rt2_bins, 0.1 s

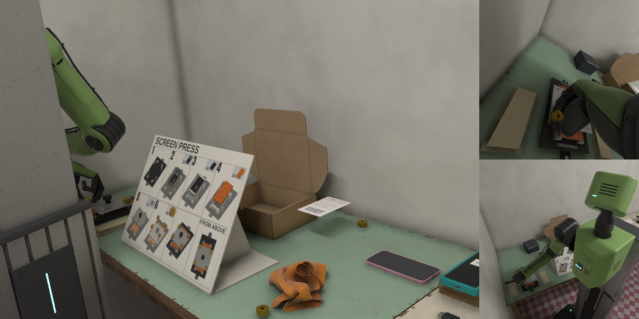R 263 -413 51, 1 3 -100, -52 -86 -3, 17, tips 14 31 124, 24 64 125, 6 64 125, -10 41 58. Base. Camera -1047 456 528, 60 -76 -26, -80 -59 -10

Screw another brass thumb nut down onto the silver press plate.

0 128 128 128 134 126 161 245 127 124 129 128 130 128 128 129 128 128 128 128 128 128 128
